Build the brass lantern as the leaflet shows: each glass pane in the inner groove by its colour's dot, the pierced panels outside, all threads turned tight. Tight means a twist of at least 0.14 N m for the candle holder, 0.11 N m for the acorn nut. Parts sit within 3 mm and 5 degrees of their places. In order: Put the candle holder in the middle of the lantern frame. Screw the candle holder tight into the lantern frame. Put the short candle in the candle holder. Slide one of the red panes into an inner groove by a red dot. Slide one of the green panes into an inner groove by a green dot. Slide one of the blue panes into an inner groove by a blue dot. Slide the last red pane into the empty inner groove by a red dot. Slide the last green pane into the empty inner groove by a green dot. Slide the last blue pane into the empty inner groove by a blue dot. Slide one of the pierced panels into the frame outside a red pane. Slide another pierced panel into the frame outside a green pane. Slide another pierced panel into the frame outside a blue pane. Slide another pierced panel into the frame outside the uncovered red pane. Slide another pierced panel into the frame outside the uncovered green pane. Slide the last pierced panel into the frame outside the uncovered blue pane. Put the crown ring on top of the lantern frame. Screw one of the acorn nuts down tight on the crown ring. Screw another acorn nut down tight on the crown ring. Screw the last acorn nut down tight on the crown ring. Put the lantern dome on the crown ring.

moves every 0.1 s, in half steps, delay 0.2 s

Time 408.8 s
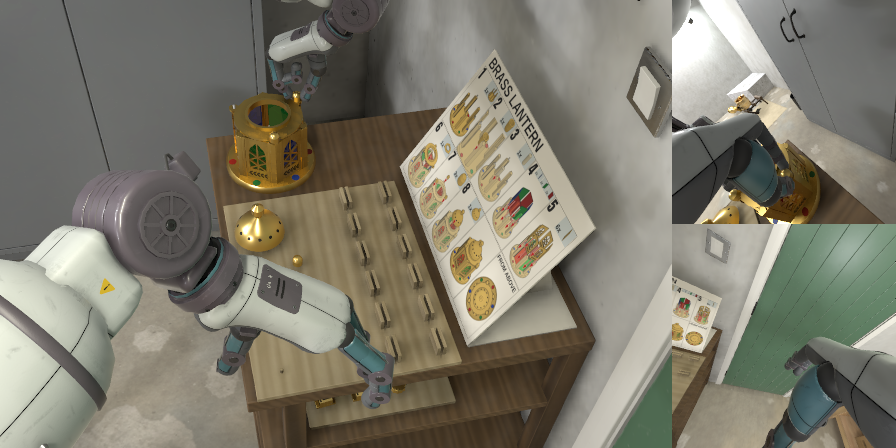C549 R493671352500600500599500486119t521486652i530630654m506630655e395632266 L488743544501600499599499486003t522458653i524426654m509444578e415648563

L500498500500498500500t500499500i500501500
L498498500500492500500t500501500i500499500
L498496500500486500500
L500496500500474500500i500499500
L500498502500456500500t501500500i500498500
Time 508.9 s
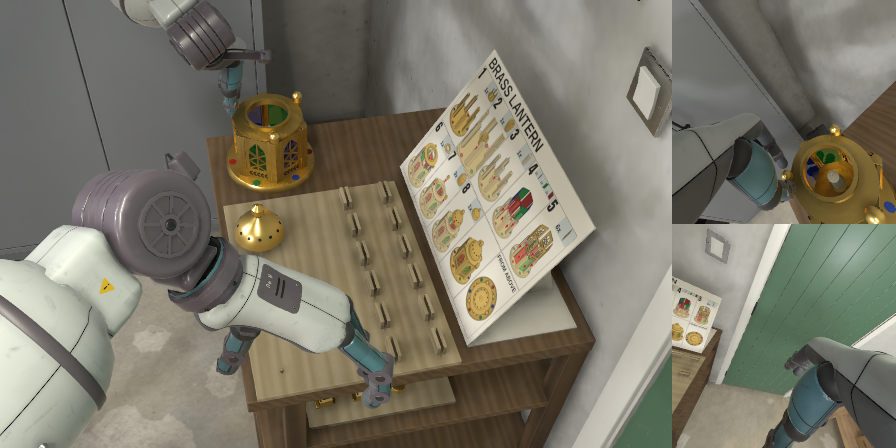C549 R493671352500600500599500486119t521486652i530630654m506630655e395632266 L458743539500600499496499400006t522461653i524423655m509446593e376663589

L500500500500538500500t500498499i500502499m500500499e474480515
L500502500500554500500t501493498i501507498m500500496
L500500500500570498500t501488496i502511496
L498500502498586498500i502511496m500500496e415468535
L498500502498600498500t501488497i502512496m500500496
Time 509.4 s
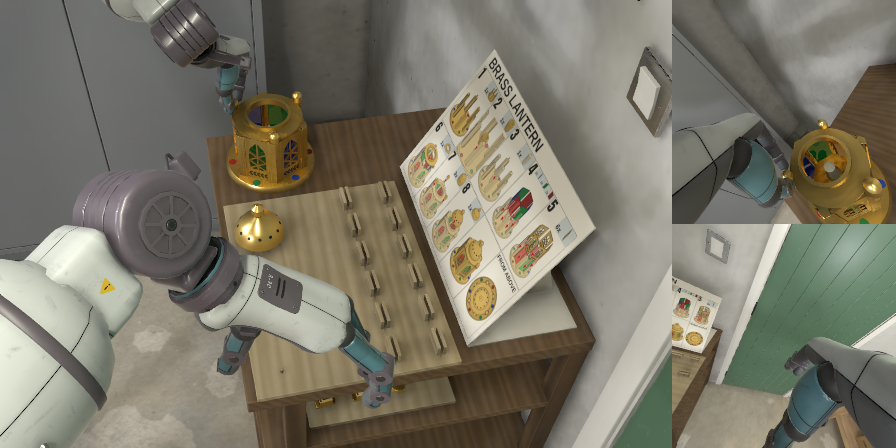C549 R494671352500600500599500486119t521486652i530630654m506630655e395632266 L458743539500600500462500408003t522459653i524426654m509446590e367658593

L498500500498604498500m500500496e396464530
L498500500498600498500m500500496
L500500502496588499500t500489497m500500496
L500500502496576499500
L498500502496568499500m500500496e470472505
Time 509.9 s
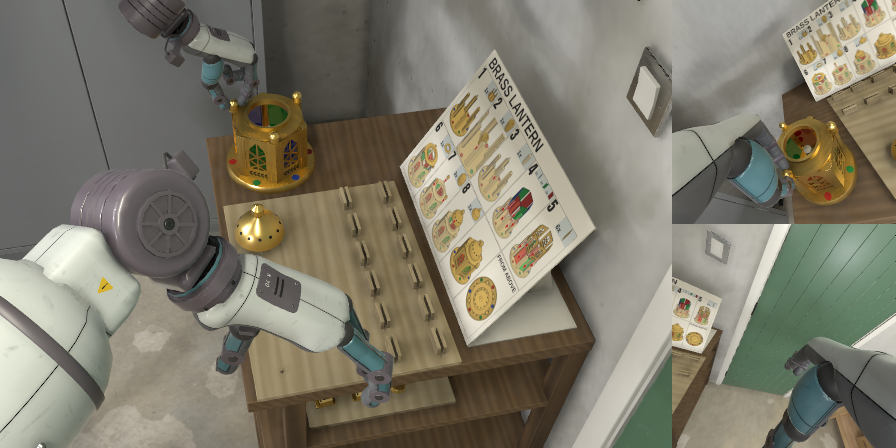C549 R493671352500600500599500486119t521486652i530630654m506630655e395632266 L458743539499600502404500474002t522458652i524426654m509445584e345650600

L498500502496560501500
L500500502496554501500
L500502500496552501500t501490497m500499498e510472500
L500500502498548500500
L500500502498546500500e520474499
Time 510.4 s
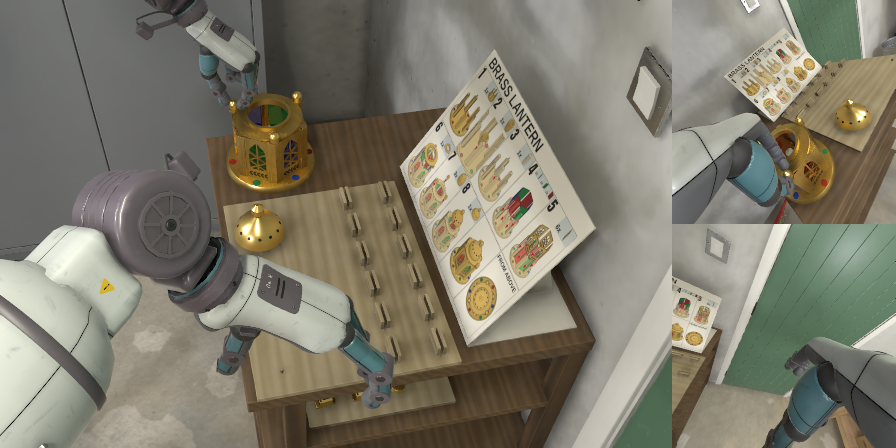C549 R493671352500600500599500486119t521486652i530630654m506630655e395632266 L458742539500600500405500532002t522458652i524425654m509445580e343642600

L500502502498546500500
L500500502498546502500e512524498
L500500500498548502500
L500502500498554500500
L502502500498562500500
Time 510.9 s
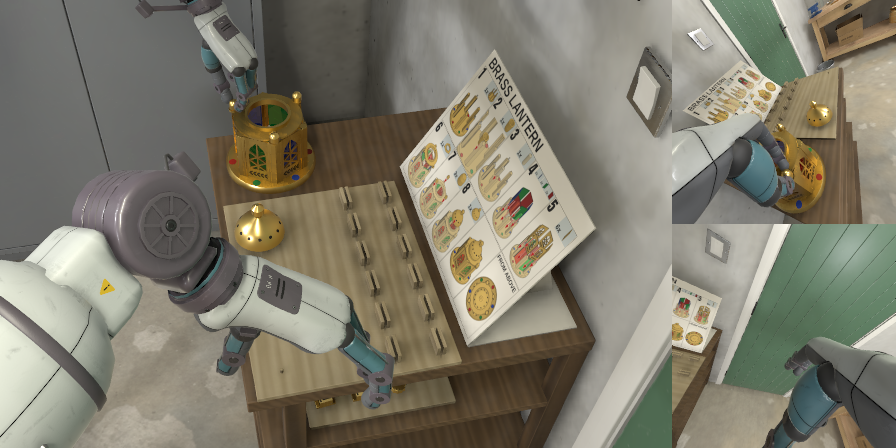C549 R493671352500600500599500486119t521486652i530630654m506630655e395632266 L459742539501600500428500569002t522457652i524425654m509444578e347643600

L502502500500572502500
L502502500500582502500
L500502500500590502500e581516476
L500502500501596504500
L502500500501584504500
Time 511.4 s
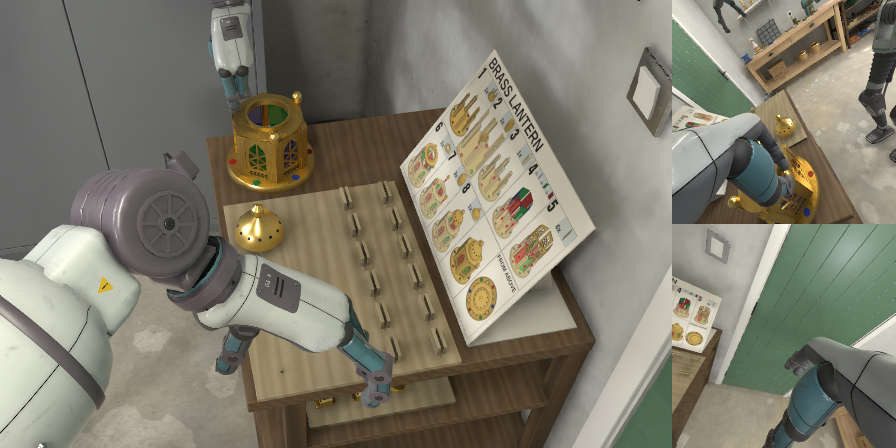C549 R493671352500600500599500486119t521486652i530630654m506630655e395632266 L459742539502600500487500599002t522458652i524426654m509444578e361650596

L500502498501556504500e563502477
L500502498503538504500
L500502500503532504500
L500502500502522502500
L500504500502510502500
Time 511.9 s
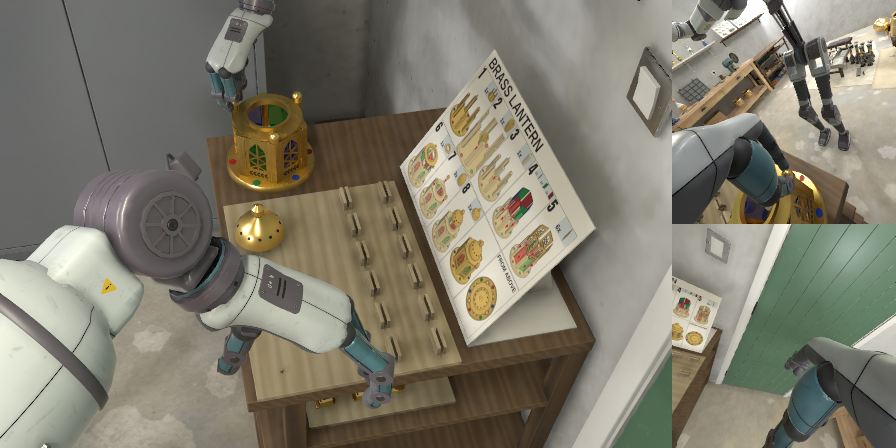C549 R493671352500600500599500486119t521486652i530630654m506630655e395632266 L459742538501600499545500589002t523458652i524427654m509444578e376651591

hold
hold
L500502500500498502500t499495499i501506499
L500502500500496500500t500499500i500500501
L500500500500488500500t500501500i500499500
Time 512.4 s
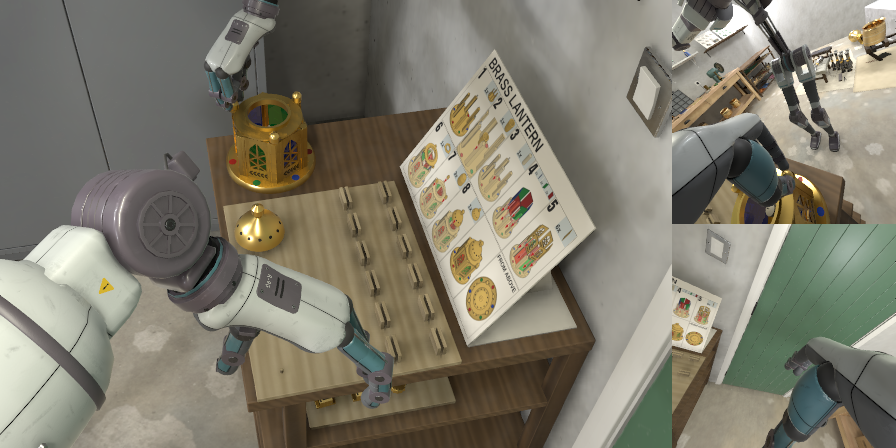C549 R493671352500600500599500486119t521486652i530630654m506630655e395632266 L459742538501600500551500586002t523458653i525427654m509444578e377651590

L500498502500478500500
L500498502500460500500t500501499i500499499e466494516
L500498500500446500500t500501500
L498500502500436500500t500502500i500498500
L498500502500432500500e435492522
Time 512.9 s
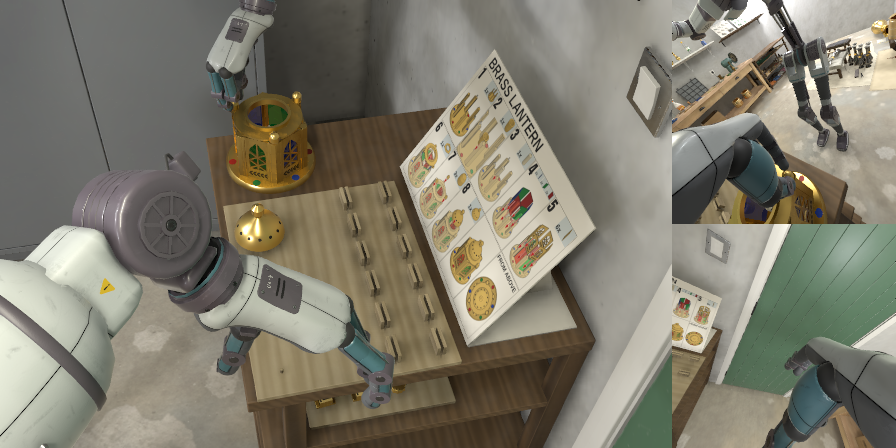C549 R494671352500600500599500486119t521486652i530630654m506630655e395632266 L459742539500600500530500595004t524460652i524425654m509444578e370650593

L498502500500442498500m500500502
L500502500500458498500t499501500i499499500m500501505
L500504500498476498500t499502500i499498500m500501507
Lm500502506
Lt499502501i500498501m500502505
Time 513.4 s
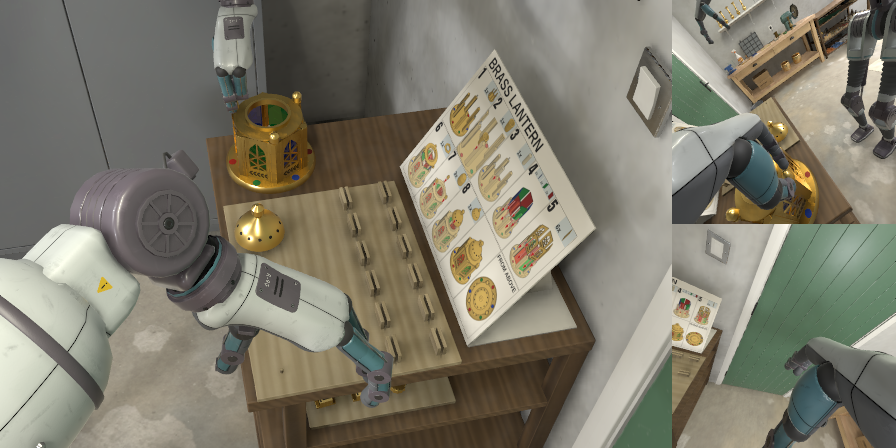C549 R493671352500600500599500486119t521486652i530630654m506630655e395632266 L458742539500600500481499598007t523462653i524423654m509445582e358649597

Lm500501505
Lt499499500m500499506
L500504498t499495500i500504500
L500506498500498500500t499494500i500506500
L500506500i500506500
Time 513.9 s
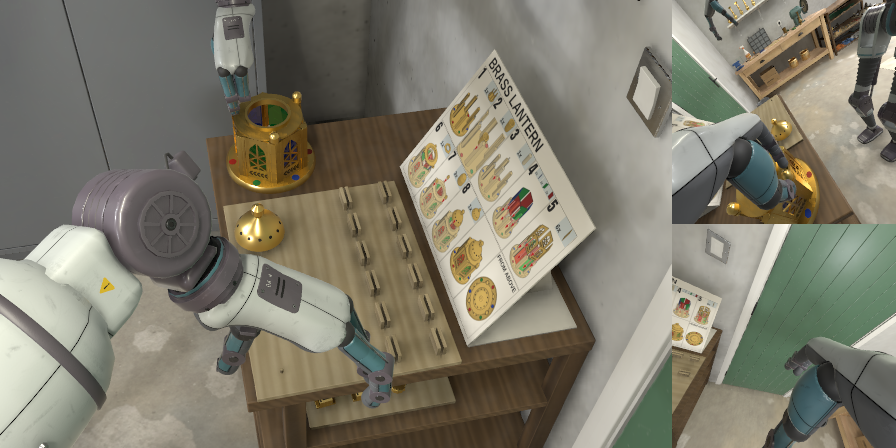C549 R493671352500600500599500486119t521486652i530630654m506630655e395632266 L459742539501600500479500598009t522463653i524420655m509447591e358649597

L500502500500502500500t500501500i500506500
L500502500500506500500t501495498i501505498
L500504500500510500500t501487496i502512496m500500497
L500502502500520500500t502479493i503518493m500501496
L500500500500534500500t502478493i503520493m500500496e533500490
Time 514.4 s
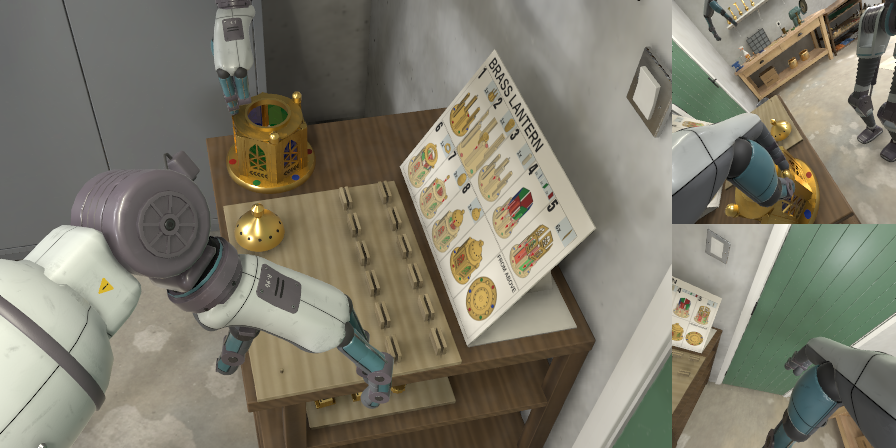C549 R493671352500600500599500486119t521486652i530630654m506630655e395632266 L459743539501600500483501598003t521460653i524426655m509446592e359650597

L500502500500550500500m500500496
L502502500500564500500m500500496
L502502498502584502500m500500496e582502469
L502500498502594502500i504520492m500500496
L502500498502572502500
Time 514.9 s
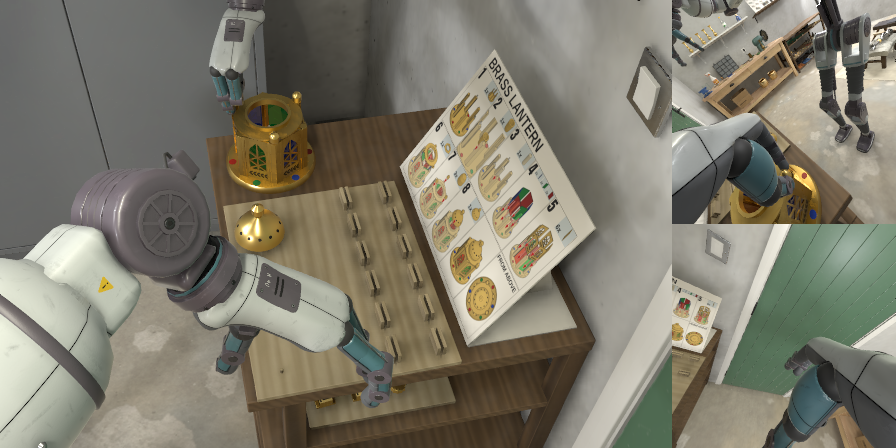C549 R493671352500600500599500486119t521486652i530630654m506630655e395632266 L458743539502600499526501597001t522458653i524426655m509446585e372651592

L502500498502544502500t499481493m500500496e543496480
L500500498502530502500
L500500498500524502500
L502500498500516502500t497481494m500498499
hold
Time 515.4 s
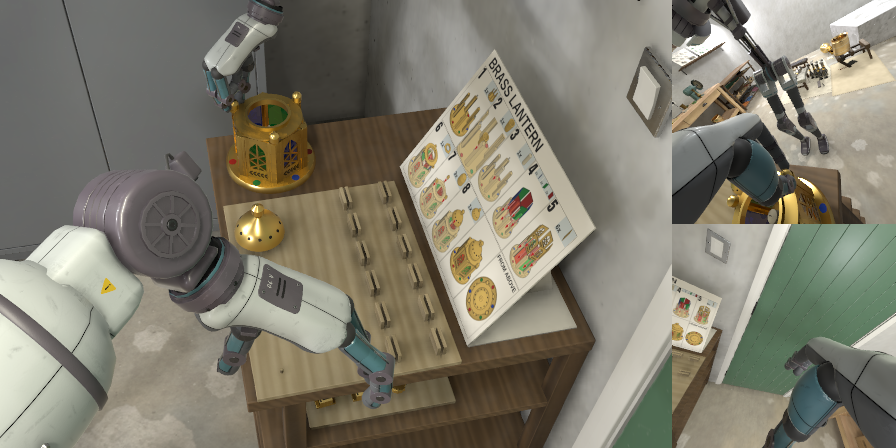C549 R493671352500600500599500486119t521486652i530630654m506630655e395632266 L458743539501600499572500570001t525458653i525427654m509446580e383651587

hold
hold
L502498498500498500500t497485495i501515495
L502496498500494500500t499495499i500505499
L501494496500486498500t501500500i501500500
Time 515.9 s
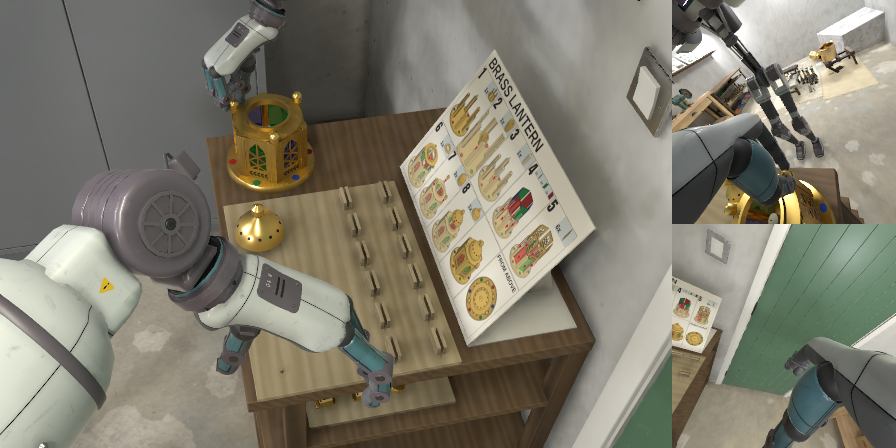C549 R493671352500600500599500486119t521486652i530630654m506630655e395632266 L458743539500600499574500567002t525458653i525427654m509444579e384651587

L501492496500478498500t500501500i501500500
L502494498500462500500i500500499e472494515
L500498500500444500500t500500499i500499499
L498500502500422500500t500502500i500497500e430498531
L498500502498408498500t500503499i500496500
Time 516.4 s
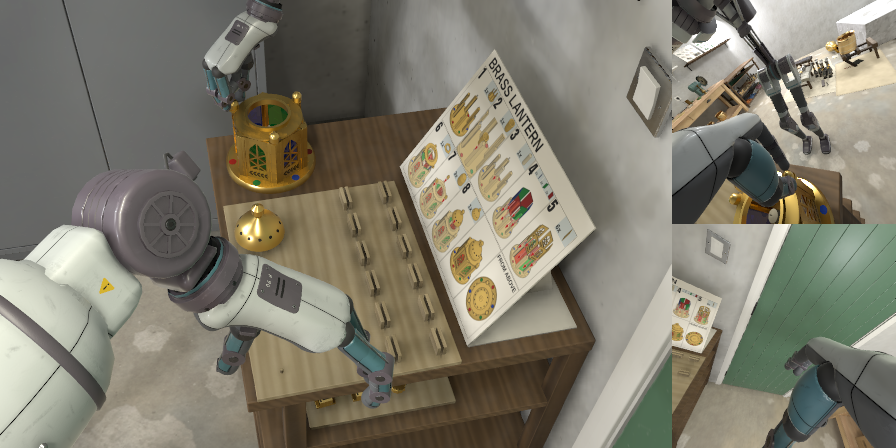C549 R493671352500600500599500486119t521486652i530630654m506630655e395632266 L459742538501600500556500583005t525460653i525426654m509444579e377650590

L499498504498422498500t500503500i500498500e424494528
L498500502498444498500t499502500i499498500m500501505
L502502500498456498500t498501501m500500507
L500506500500464498500i499498500m500500507
L500504500500478498500t498500500m499500507
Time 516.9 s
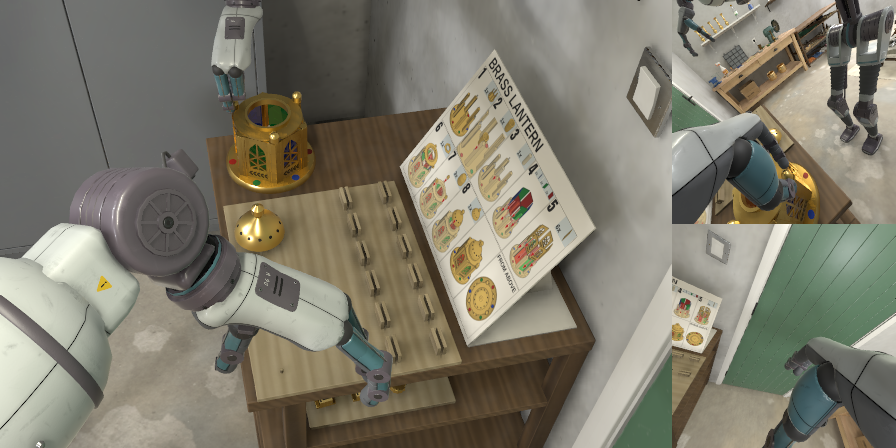C549 R493671352500600500599500486119t521486652i530630654m506630655e395632266 L459742539500600500489500599010t524464653i524421654m509445584e361649596

Li499499501m499501506
Lm500501505
Lm500500502
Lt500498500i500502500m500500501
L502502500500498500500t499495500i500506500
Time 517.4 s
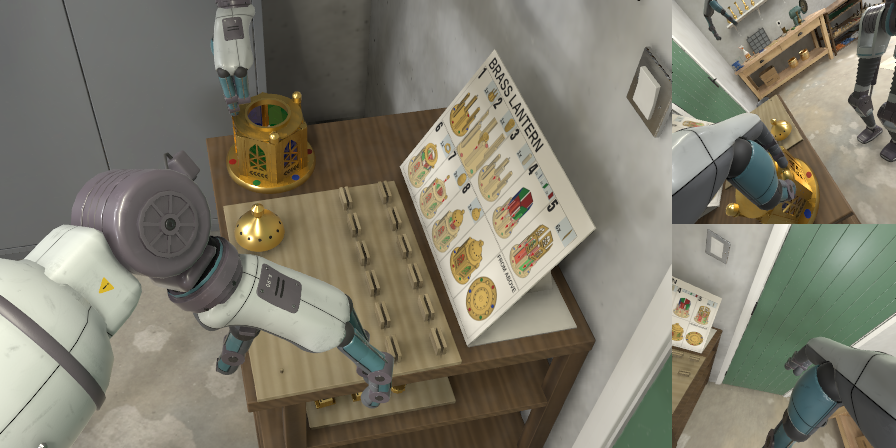C549 R493671352500600500599500486119t521486652i530630654m506630655e395632266 L459742539501600500480500598011t522464653i523420655m509446592e358649597

L502504502i500506500
Lt500496500i501507500
L500502500500502498500t500499500i500503499
L500502500500506500500t501492498i502510497m500500499
L500502500500510500500t502484495i503517494m500501496
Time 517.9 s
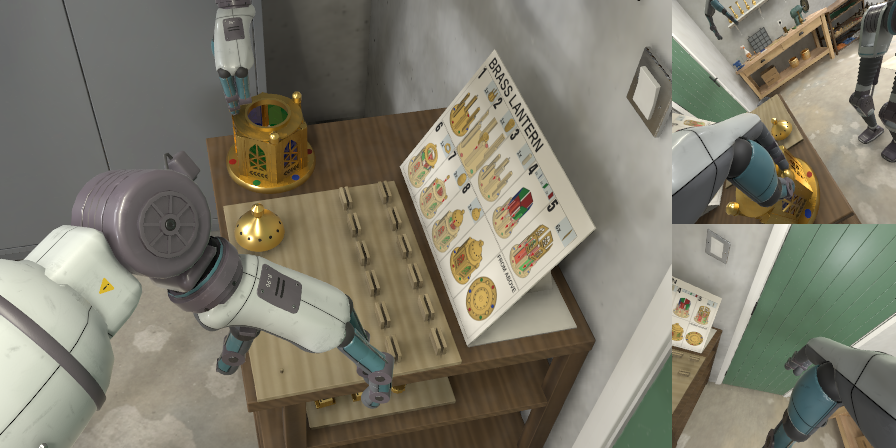C549 R493671352500600500599500486119t521486652i530630654m506630655e395632266 L459743539501600500479501598004t521460653i524425656m508446592e358650597

L500502500500520500500t503479493i504521492e519498495
L500500500500532500500t502480493m500500496
L500500500500550500500t501480493i503522492m500500496
L500502500500566500500m500500496e563506479
L500502500502584502500m500500496
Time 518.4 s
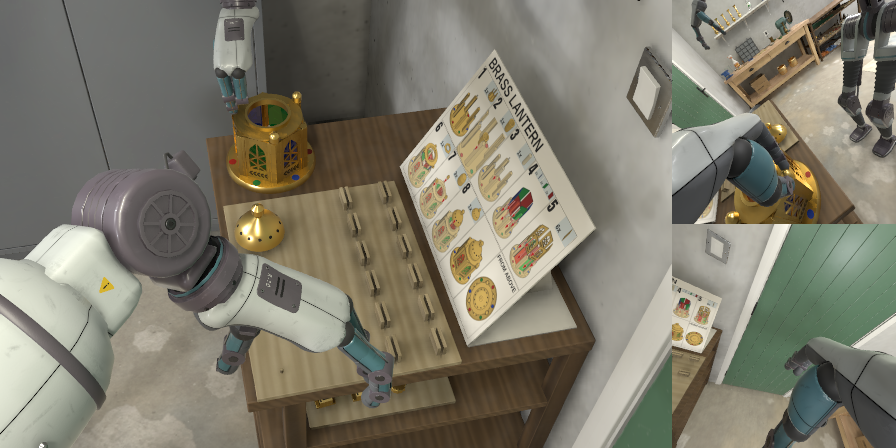C549 R493671352500600500599500486119t521486652i530630654m506630655e395632266 L459743539502600499505501600002t523458653i524426655m508446587e364651595

L500500498502594502500e589500464
L502500498502572502500m500500496
L504500497502542502500
L502500498502528502500t496481494m500499497
L502500500502526502500
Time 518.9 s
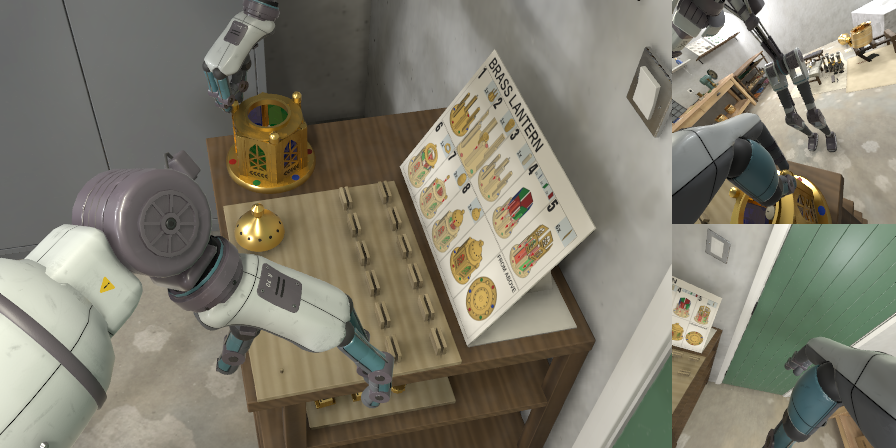C549 R494671352500600500599500486119t521486652i530630654m506630655e395632266 L458743539502600499565500576001t527457653i524427655m509446581e380651589

hold
L505500495500506500500
Lt495482494i504521492m500499499
hold
Lt495486495i503516494
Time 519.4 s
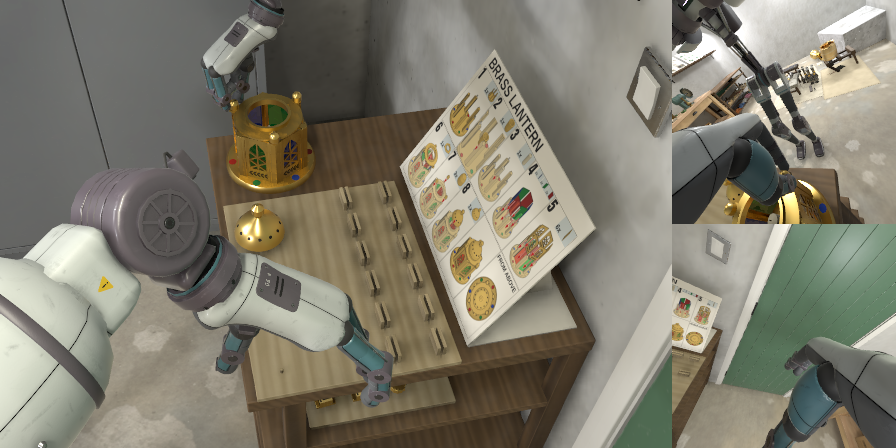C549 R493671353500600500599500486119t521486652i530630654m506630655e395632266 L458743539501600499574500567001t526457653i524428655m509444579e383652587

L505498495500498500500t498495499i500506499m500501500
L505494495500494500500t500501500i499500500m500501501e500490500
L505492495500486500500i499500500
L504492497500478500500i500500499
L502498500500462500500t499500500i500500499
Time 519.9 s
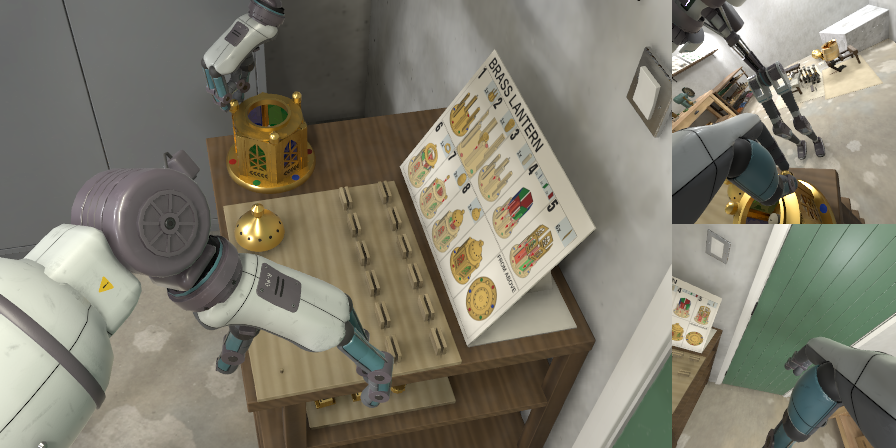C549 R493671352500600500599500486119t521486652i530630654m506630655e395632266 L459742538501600499569500573004t527459653i524425656m509445580e383650587

L500500502500444498500t500503500i500497500e453500522
L498500502500422498500t498506500i499493500m500500502
L498498502500408498500t496506500e413496536
L498500502498422498500t496502500i499497500m500501509
L500498502498444498500m500500505
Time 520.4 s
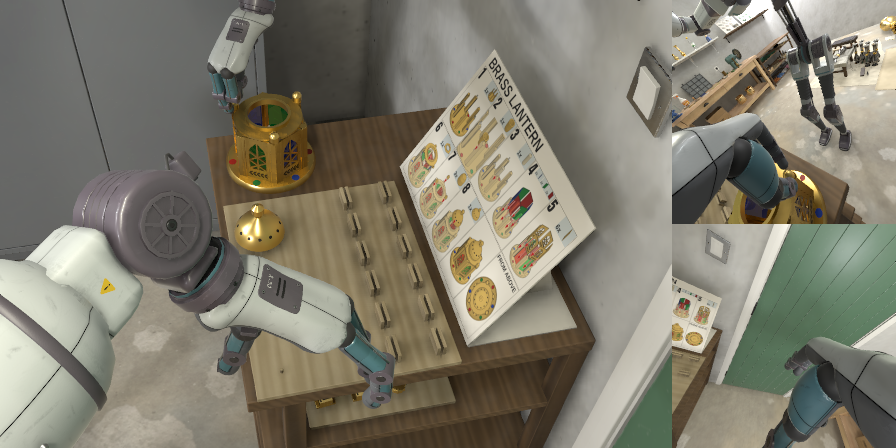C549 R493671353500600500599500486119t521486652i530630654m506630655e395632266 L459742539500600501511499599012t524465653i523419655m509445582e369650594

L500502500498456498500i500501500m500500503e456494514
L502504500498462498500m500500503
L500502500498478498500m500500503
L498502500500492498500t499500500m500500503
Lm500500503
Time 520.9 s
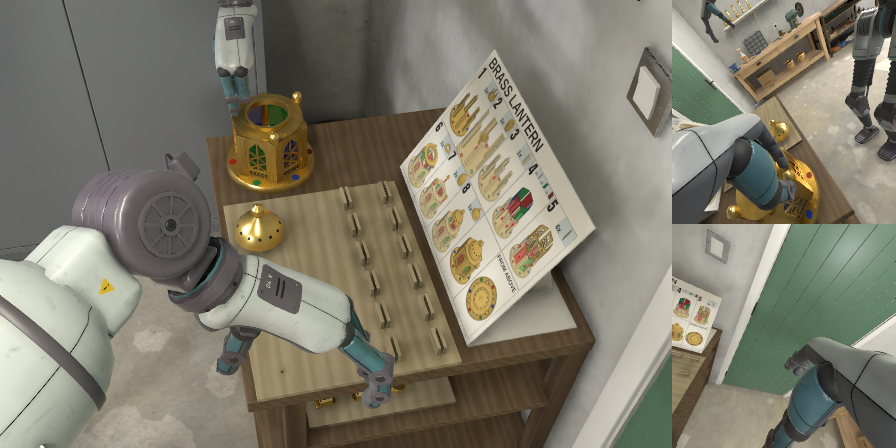C549 R493671352500600500599500486119t521486652i530630654m506630655e395632266 L459742539501600499480501598011t522464653i523420655m509446589e358649597

L500500500
Lt500498500i501503500m500500503
L500502500t500495500i501506500
L500504500500498500500i501506500
Lt500496500i501506500
L500502500500502500500t500499500i500502500
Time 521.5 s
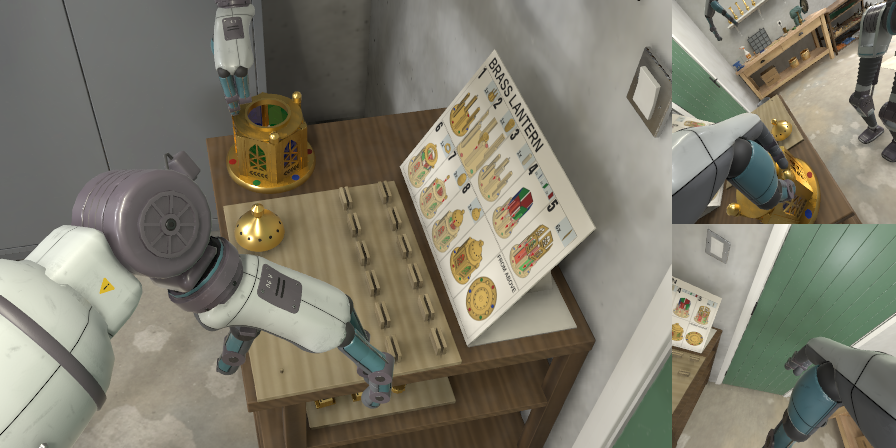C549 R493671352500600500599500486119t521486652i530630654m506630655e395632266 L459743539501600500479501598006t522461653i524424655m509446593e358649597

L500502500500506500500t501492498i501509497m500500498
L500502500500510500500t501484495i502516494m500501496
L500502502500520500500t502479493i503521492
L500500502500534500500m500500496
L500500500500550500500t502480493i504521492m500500496e550502485
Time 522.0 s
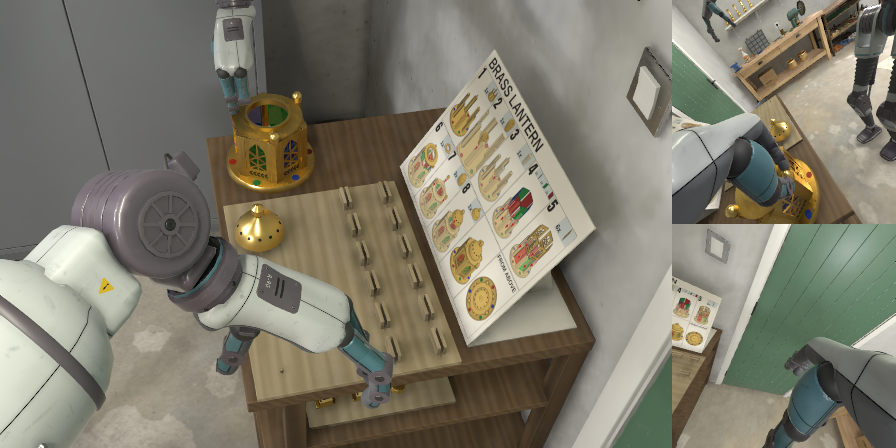C549 R493671352500600500599500486119t521486652i530630654m506630655e395632266 L459743539501600499487501599002t522459653i524427655m509447590e360650596

L502500500500564502500m500500496
L500500500500584502500t500480493m500500496e582502469
L500500498502594500500
L504500497502572502500t498481494m500500496
L504500497502542502500
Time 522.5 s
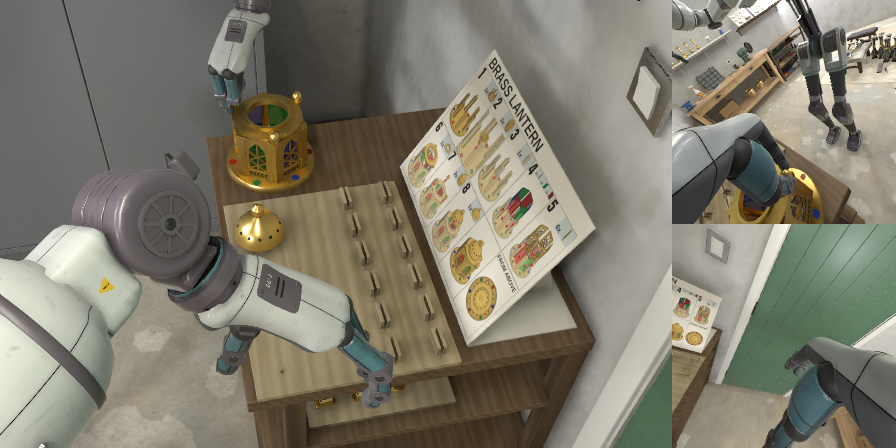C549 R493671352500600500599500486119t521486652i530630654m506630655e395632266 L458743539502600498544501590001t525458653i525427655m509446584e376651591

L504500497502528502500t495482494i503521492m500499497e530494485
L504500497502524502500
L504500497502516500500
L505500495500506500500t494483494i503521492m500499498
L505500495
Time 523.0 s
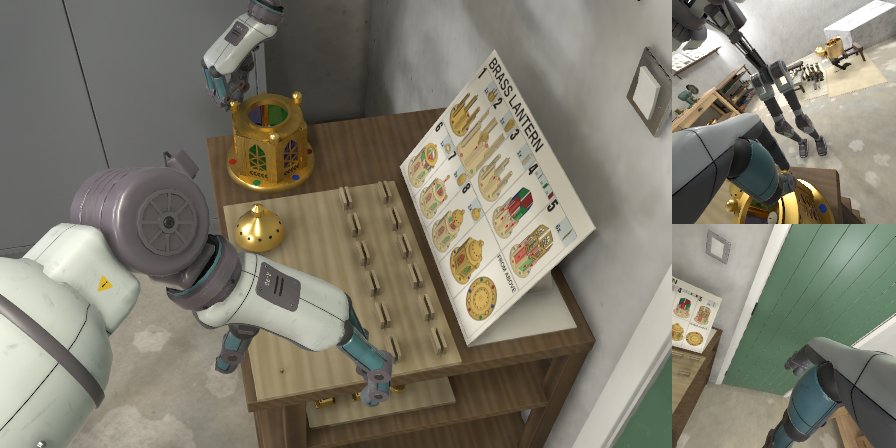C549 R493671353500600500599500486119t521486652i530630654m506630655e395632266 L458743539501600499573500568000t527457653i525427655m509445580e383651587

hold
Lt495487496i502516495
Lt498496499i500505499
Lt500501500i500499500m500500501
hold
Lt499500500
